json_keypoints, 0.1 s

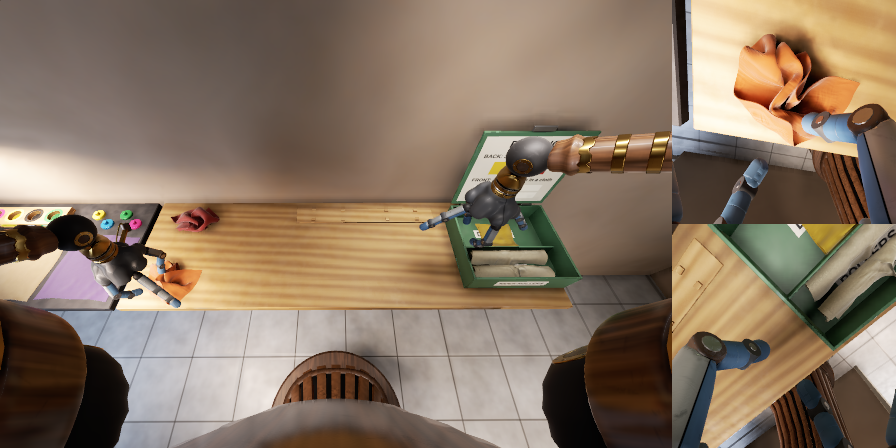R 521 -404 219, 0 -1 -100, -100 0 0, 50, tips 0 -34 179, 146 0 157, 0 35 179, -146 0 157. L 411 586 98, 0 -1 -100, 84 -54 0, 60, tips 0 40 179, 146 0 157, 0 -40 178, -146 0 158. Base. Head 0 56. Camera 106 1 871, 56 0 -83, 0 -100 0
{"right": {"points": [521.5, -402.9, 338.9, 556.0, -403.6, 218.8, 486.4, -403.5, 219.0], "thumb": [0.0, -34.4, 179.0], "index": [145.6, 0.0, 157.5], "middle": [0.1, 34.8, 179.0], "ring": [-146.2, 0.1, 157.2]}, "left": {"points": [411.2, 587.5, 218.2, 444.7, 564.7, 98.4, 377.7, 608.2, 98.0], "thumb": [0.0, 39.8, 178.6], "index": [146.1, 0.0, 157.2], "middle": [0.1, -39.7, 178.5], "ring": [-146.1, 0.0, 157.5]}, "base": [0.0, 0.0, 0.000], "head": [-0.001, 0.978]}

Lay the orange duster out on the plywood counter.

{"right": {"points": [518.7, -373.7, 340.5, 553.1, -373.7, 220.4, 483.5, -373.7, 220.7], "thumb": [0.0, -34.5, 179.0], "index": [145.0, 0.0, 158.2], "middle": [0.1, 34.9, 178.9], "ring": [-147.2, 0.1, 157.0]}, "left": {"points": [410.2, 587.4, 206.2, 443.2, 565.0, 86.2, 377.0, 609.6, 86.3], "thumb": [0.0, 39.9, 178.6], "index": [145.4, 0.0, 157.9], "middle": [0.2, -39.0, 178.4], "ring": [-146.1, 0.0, 157.7]}, "base": [0.1, 0.0, 0.000]}
